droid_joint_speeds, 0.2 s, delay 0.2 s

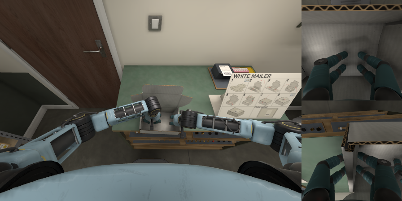R joints 40 51 -87 117 23 -69 -8, 379 -165 885, 35 -1 -94, 5 100 1, 15, tips 19 -12 128, 19 19 129, -19 16 129, -19 -12 129. L joints 39 12 -77 84 37 -83 -24, 391 -9 868, 8 0 -100, 6 100 1, 21, tips 18 21 129, 19 -17 129, -19 -21 131, -19 21 131. Torso joints 854. Base. Head 0 58. Camera 119 0 1540, 53 0 -85, 0 -100 0

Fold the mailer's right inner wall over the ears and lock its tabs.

[0.01, 0.00, 0.00, 0.01, 0.01, 0.00, -0.01, 1.00, 0.000, 0.031, -0.013, 0.000, -0.044, -0.024, 0.000, -0.032, -0.017, 0.000, 0.036, -0.021, 0.00, 0.00, 0.00, -0.01, 0.00, 0.00, 0.00, 0.78, 0.000, -0.006, 0.000, 0.000, 0.008, -0.001, 0.000, 0.000, 0.000, 0.000, 0.000, 0.000, 0.000, 0.000, 0.000, 0.00, 0.00, 0.00]
